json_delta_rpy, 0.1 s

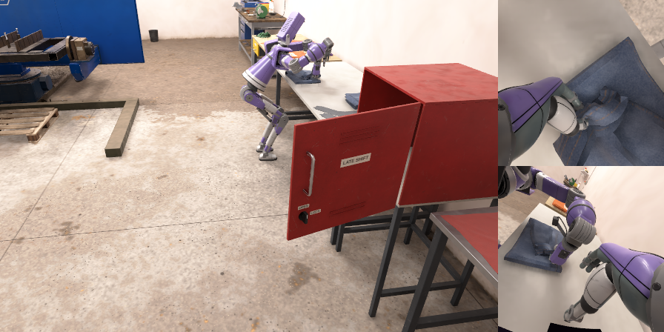R 385 -390 1035, 6 16 -99, 34 92 17, 83, tips 15 -3 124, 21 95 125, 4 96 125, -13 96 122. L 377 -134 862, 0 79 -61, 1 61 79, 5, tips 16 -39 123, 21 -60 125, 4 -60 125, -12 -57 122. Base. Camera -648 -3227 1742, 12 86 -50, 99 -14 0

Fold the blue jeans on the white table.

{"left": {"grip": 0.00, "thumb": {"thumb_x": 0.5, "thumb_y": -1.5, "thumb_z": -0.5}, "middle": {"middle_x": 0.4, "middle_y": 1.1, "middle_z": 0.4}, "ring": {"ring_x": -0.1, "ring_y": 1.1, "ring_z": 0.3}}}
